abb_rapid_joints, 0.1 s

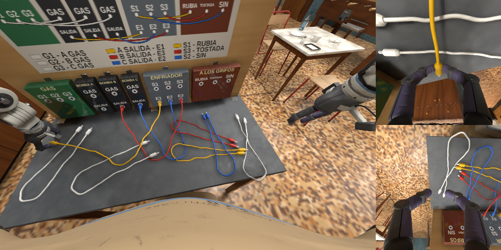R joints 141 61 -122 128 -79 15 53, 344 -365 241, 20 3 -98, -17 99 0, 27, tips 0 -22 146, 0 22 146. L joints 96 66 -122 78 -65 -12 92, 367 623 46, 6 33 -94, -98 19 0, 10, tips 0 14 145, 0 -12 145. Torso joints 528. Base. Head 0 54. Camera 92 1 567, 58 0 -81, 0 -100 0
T_ROB_R: MoveAbsJ [140.7,61.5,-122.4,127.8,-79.2,15.5,53.5], vmax, fine, tool0;
T_ROB_R: g_MoveTo 27.0;
T_ROB_R: Set_thumb [0.0,-22.1,145.9];
T_ROB_R: Set_index [0.0,21.5,146.5];
T_ROB_L: MoveAbsJ [96.4,66.0,-121.6,78.0,-65.0,-12.3,92.4], vmax, fine, tool0;
T_ROB_L: g_MoveTo 10.1;
T_ROB_L: Set_thumb [0.0,14.3,144.5];
T_ROB_L: Set_index [0.0,-12.4,145.3];
Set_torso [527.6];
Set_base [0.0,0.0,0.0];
Set_head [-0.1,54.1];

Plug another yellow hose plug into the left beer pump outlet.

T_ROB_R: MoveAbsJ [140.6,61.5,-122.4,127.8,-79.1,15.5,53.4], vmax, fine, tool0;
T_ROB_R: g_MoveTo 27.2;
T_ROB_R: Set_thumb [0.0,-22.3,146.0];
T_ROB_R: Set_index [0.0,21.8,146.1];
T_ROB_L: MoveAbsJ [101.5,67.4,-120.1,84.4,-69.6,-14.1,88.6], vmax, fine, tool0;
T_ROB_L: g_MoveTo 0.3;
T_ROB_L: Set_thumb [0.0,-0.3,138.5];
T_ROB_L: Set_index [0.0,9.7,134.8];
Set_head [-0.1,54.0];
